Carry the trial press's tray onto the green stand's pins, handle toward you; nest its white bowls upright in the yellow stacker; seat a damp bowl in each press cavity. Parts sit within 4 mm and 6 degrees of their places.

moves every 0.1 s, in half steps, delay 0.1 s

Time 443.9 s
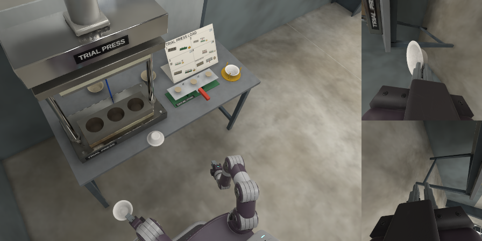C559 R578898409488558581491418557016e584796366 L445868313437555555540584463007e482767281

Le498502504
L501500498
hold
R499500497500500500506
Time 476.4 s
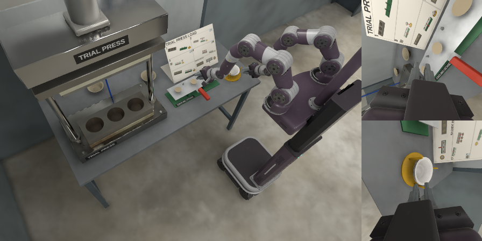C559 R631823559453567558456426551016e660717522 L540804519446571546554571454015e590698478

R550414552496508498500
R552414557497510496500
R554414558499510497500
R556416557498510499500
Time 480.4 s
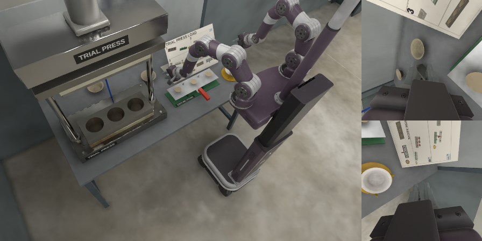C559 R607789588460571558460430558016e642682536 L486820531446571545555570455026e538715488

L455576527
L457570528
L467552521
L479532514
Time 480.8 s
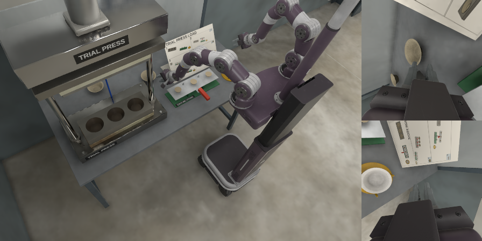C559 R607789588460571558460430558016e642682536 L477834536446571545555570455026e535730490

L489512508501498503500
L499502502
hold
hold
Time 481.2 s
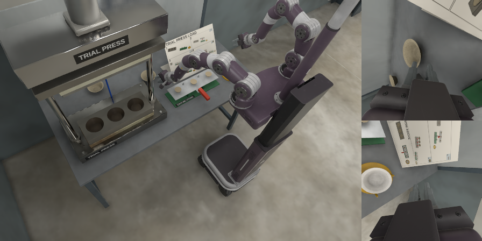C559 R607789587460571558460430558016e642682536 L475837538445570544555571456026e535737490

hold
hold
L487508507
L476518517
L470524521
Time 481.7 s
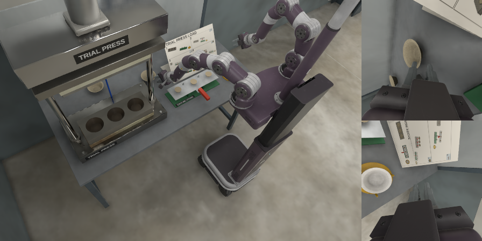C559 R607788587460571558460430558016e642682536 L473838539445570544555571456026e535738490

L470526521501500498500
L476524517
L485516513
L495506506
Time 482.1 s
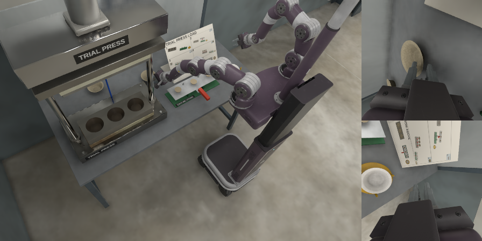C559 R607789588460571558460430558016e642682536 L466844544445571544556570456026e534750490

hold
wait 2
L501498498
hold
L501498498500500500474
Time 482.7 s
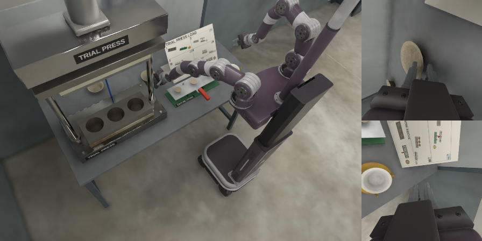C559 R607789588460571558460430558016e642682536 L466845544445571545555571456026e534752490

hold
hold
hold
L504496497501500503500
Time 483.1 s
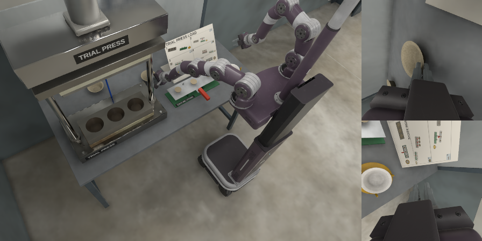C559 R607789588460571558460430558016e642682536 L466845544445570545555571456008e534753489

L504486497502500505500
L503474499505500507500
L502464501508500511500
L500462500511500514500
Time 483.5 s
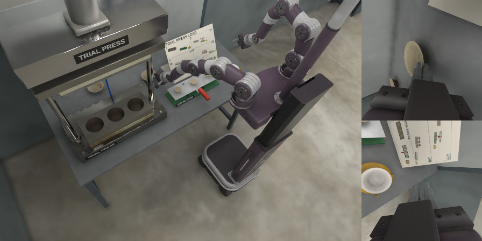C559 R607789588460571558460430558016e642682536 L466840544441565547551576459007e534748490

L501470498508500511500
L501480498506500505500
hold
hold
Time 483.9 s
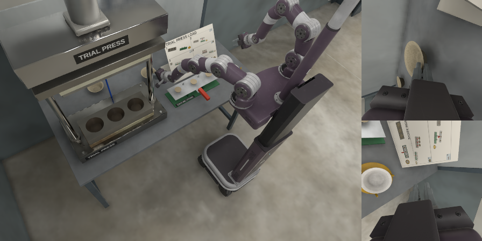C559 R607789588460571558460430558016e642682536 L466836544438560550547580463007e534746490

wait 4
L504496500
hold
hold
hold
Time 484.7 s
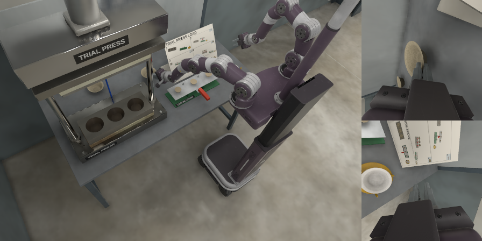C559 R607789588460571558460430558016e642682536 L466836544438560550547580463007e535746490

L513482491
L529466479
L547452463
L563446446498498499500
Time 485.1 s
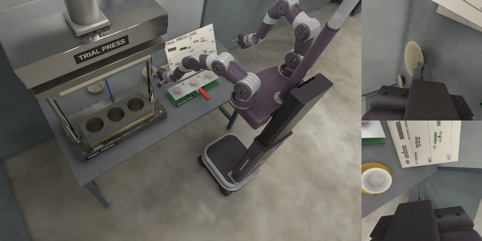C559 R607789588460571558460430558016e642682536 L472830540438560550547580463007e535736489

L569444434
L566448426498496499500
L563452419500494500500
L560452416501494498500
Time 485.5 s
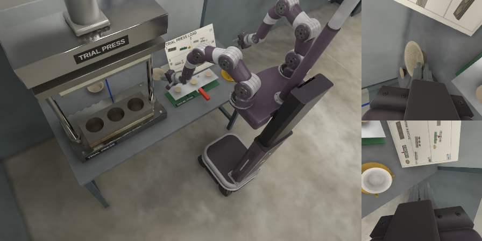C559 R607789588460571558460430558016e642682536 L485820527437561548548579463007e538722487

L555454411499492497500
L551456407498488499500
L544458403500486500500
L537460400500482500500
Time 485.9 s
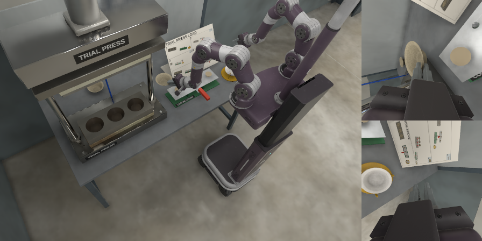C559 R607789588460571558460430558016e642682536 L498810505434562543552578466007e541706477

L526462394498478499500
L514464395498476499500
L497470403498474499500
L478478409498472499500
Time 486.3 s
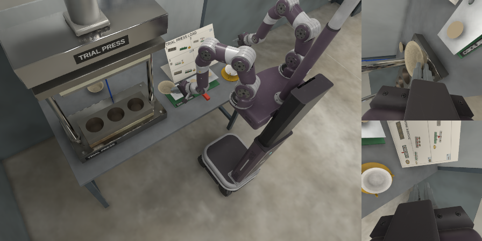C559 R607789588460571558460430558016e642682536 L502804486430563533557578474007e542699469

L456482418498472499500
L438486427499474497500
L418488437499476497500
L402488446498480499500
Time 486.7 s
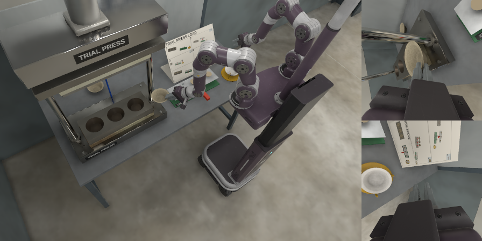C559 R607789588460571558460430558016e642682536 L488800468426565518563576486007e538695456

L394488461498484499500
L393488473501488498500
L395490490501492498500
L404494504
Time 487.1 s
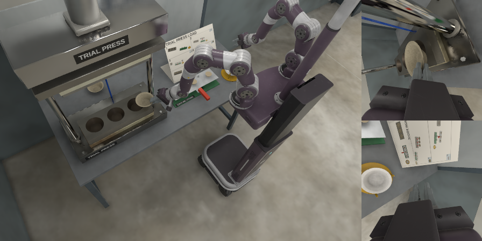C559 R607788587460571558460430558016e642682536 L465799463426566511565575491007e532696453

L432500511
L462504510500500500500
L486502506
hold
